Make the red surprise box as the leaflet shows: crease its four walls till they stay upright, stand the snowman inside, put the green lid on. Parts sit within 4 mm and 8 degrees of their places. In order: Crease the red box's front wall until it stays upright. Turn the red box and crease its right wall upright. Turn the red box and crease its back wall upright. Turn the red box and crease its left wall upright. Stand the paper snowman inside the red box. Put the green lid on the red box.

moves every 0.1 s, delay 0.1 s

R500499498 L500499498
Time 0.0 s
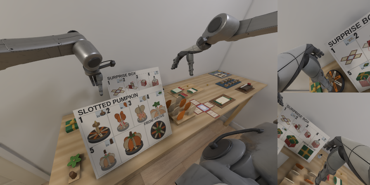C534 R563549382500600500450500587104t509490633i525612635m507613635r489613631e611486282 L443571368500600500550500413104t509510633i525388635m507387635r489387631e394516283

R498498499501500501500
R493495501502499503500
R486491505505497508500e507508505 L499499499
R477485509509496513500e512513506
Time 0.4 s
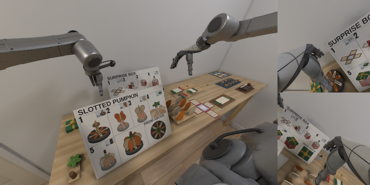C534 R561548383497600502449497586104t509490633i525612635m507613635r489613631e612487283 L443571368500600500550500413104t509510633i525388635m507387635r489387631e394516283

R469478512513496518500e516519508
R463470515516496522500e519525511
R461462518517497526500e521530516
R462455519518499528500e521534521
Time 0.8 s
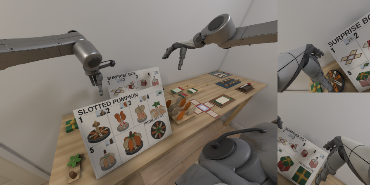C534 R546537390469593520449466579104t509490633i525612635m507613635r489613631e618494285 L443571368500600500550500413104t509510633i525388635m507387635r489387631e394516283

R465452520517503529500e518538526
R468453520514507529500e514540532
R470459520510509527500e508540538
R470470518504511522500e502538543
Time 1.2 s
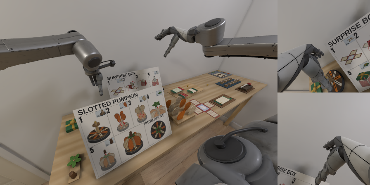C534 R530517400438567541475434570104t509490633i525612635m507613635r489613631e625508294 L443571368500600500550500413104t509510633i525388635m507387635r489387631e394516282

R467484513498511516500e494534547
R460499506492510508500
R453511496488507500500
R448524484485504491500e472512547
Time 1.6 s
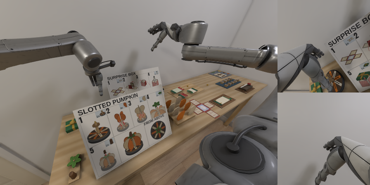C534 R516512405432557546498436576104t509490633i525612635m506613635r489613631e623521312 L443571368500600500550500413104t509510633i525388635m507387635r489387631e394516282

R447530471485500484500e467504543
R450532460486496478500e464496538
R458533453488493474500e465492532
R467530450490491473500e465489527
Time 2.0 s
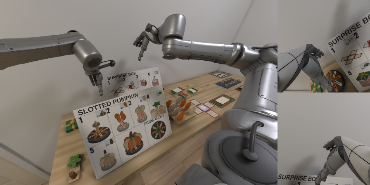C534 R495526392449580531483456588104t509490633i525612635m506613635r489613631e611523329 L443571368500600500550500413104t509510633i525388635m507387635r489387631e394516282

R477526452492491473500e468486521
R486520457495491475500
R493515464497492479500
R497510473498494484500
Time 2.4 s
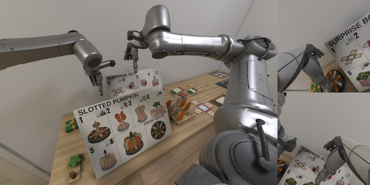C534 R488538373480596518459475588104t509490633i525612635m506613635r489613631e598518338 L443571368500600500550500413104t509510633i525388635m507387635r489387631e395516282

R499506483498496489500
hold
hold
hold
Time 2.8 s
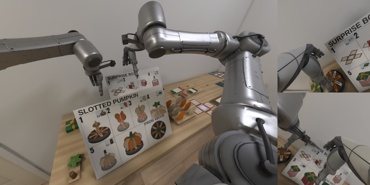C534 R488541367492599515452483586104t509490633i525612635m506613635r489613631e593515340 L443571368500600500550500413104t509510633i525388635m507387635r489387631e395516282

R499499498
L500494498
L500479498
L500462498
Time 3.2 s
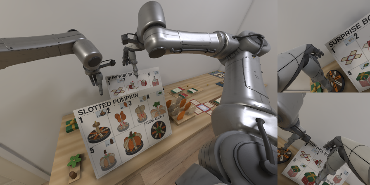C534 R488541367491599515452483586104t509490633i525612635m506613635r489613631e593515340 L443569367500600500550500413104t509510633i525388635m507387635r489387631e395516282

L500447498
L500442498
L499451499
L499466499
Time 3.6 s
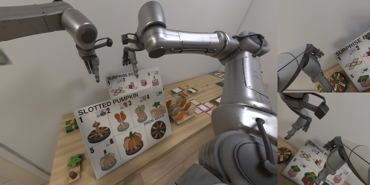C534 R488541367491599515452483586104t509490633i525612635m506613635r489613631e593515340 L443548367500600500550500413104t509510633i525388635m507387635r489387631e398507280

L500483499
hold
hold
L499500498
hold
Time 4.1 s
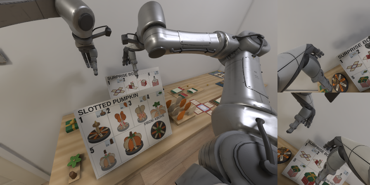C534 R488541367491599515452483586104t509490633i525612635m506613635r489613631e593515340 L444541368500600500550500413104t509510633i525388635m507387635r489387631e400503279

hold
B499496500
B496490500
B494482500
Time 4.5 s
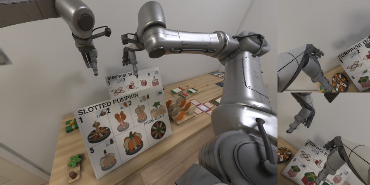C534 R488541367491599515452483586104t509490633i525612635m506613635r489613631e593515341 L444542367500600500550500413104t509510633i525388635m507387635r489387631e400503279

B492476499
B490470499
B488464499
B486458499
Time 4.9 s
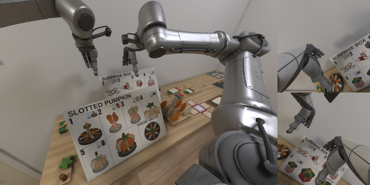C534 R488541367491599515452483586104t509490633i525612635m506613635r489613631e593515340 L444542367500600500550500413104t509510633i525388635m507387635r489387631e400503279

B484454499
B482449498
B481444498
B480440498
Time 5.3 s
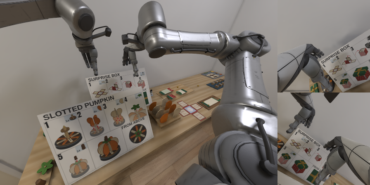C534 R488541367491599515452483586104t509490633i525612635m506613635r489613631e593515340 L444542367500600500550500413104t509510633i525388635m507387635r489387631e400503279

B479437498
B477435498
B477433498
B476431498
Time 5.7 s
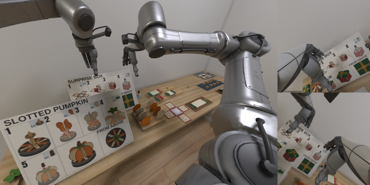C534 R488541367491599515452483586104t509490633i525612635m506613635r489613631e593515340 L444542367500600500550500413104t509510633i525388635m507387635r489387631e400503279

B476430498
R500499499 B476429498
B476430498
B477432498
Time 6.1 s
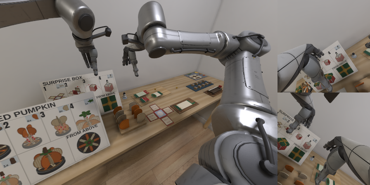C534 R488541367491599515452483586104t509490633i525612635m506613635r489613631e593515340 L444542367500600500550500413104t509510633i525388635m507387635r489387631e400503279

B477433498
B478435499
B479438499
B480442498
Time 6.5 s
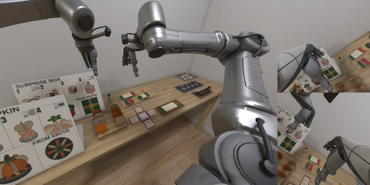C534 R488541367491599515452483586104t509490633i525612635m506613635r489613631e593515340 L443542367500600500550500413104t509510633i525388635m507387635r489387631e399503279

B481446498
B483450499
B485455499
B487461499
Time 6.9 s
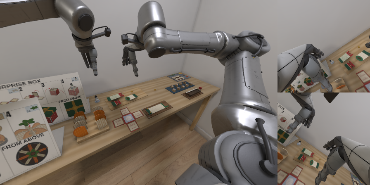C534 R488541367491599515452483586104t509490633i525612635m506613635r489613631e592515340 L443541367500600500550500413104t509510633i525388635m507387635r489387631e399503279

B489467499
B491472499
B492478499
B495485499
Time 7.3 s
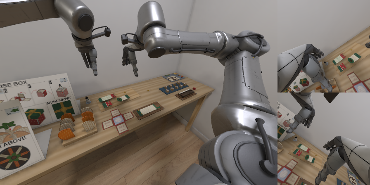C534 R488541367491599515452483586104t509490633i525612635m506613635r489613631e592515340 L443542367500600500550500413104t509510633i525388635m507387635r489387631e399503279

B497492500
hold
hold
hold
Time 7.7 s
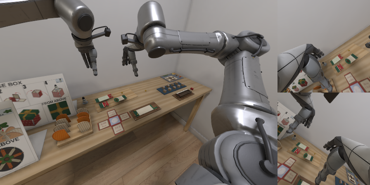C534 R488541367491599515452483586104t509490633i525612635m506613635r489613631e592515340 L443542367500600500550500413104t509510633i525388635m507387635r489387631e399503279

hold
hold
hold
hold
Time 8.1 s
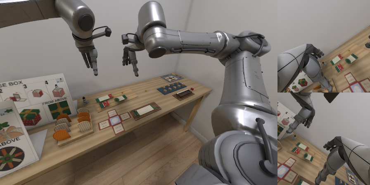C534 R488541367491599515452483586104t509490633i525612635m506613635r489613631e593515340 L444542367500600500550500413104t509510633i525388635m507387635r489387631e400503279

hold
Lm500501500
Li498500500m499513501r500507501
Li495500500m498546486r499535497
